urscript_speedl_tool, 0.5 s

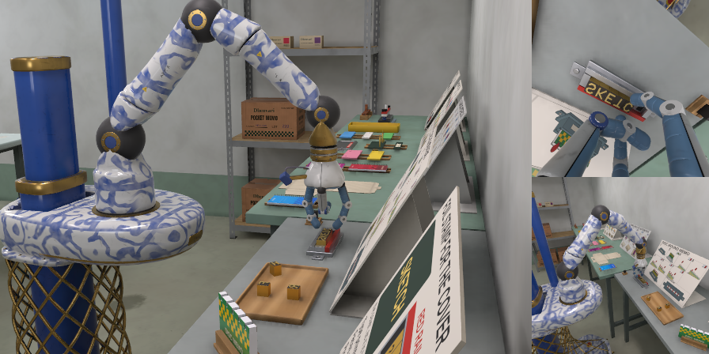R 126 418 1282, 3 100 -1, 27 0 96, 36, tips 0 28 103, 21 12 146, -21 13 147. Base. Camera 467, 0 23 97, 100 2 0

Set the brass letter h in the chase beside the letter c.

speedl(in_tool([0.065, -0.193, -0.011, 0.01, 0.03, 0.80]), a=5)
rq_move(191)
set_thumb([0.000, 0.000, 0.000])
set_index([0.000, 0.000, 0.000])
set_middle([0.000, 0.000, 0.000])
set_base([0.000, 0.000, 0.000])
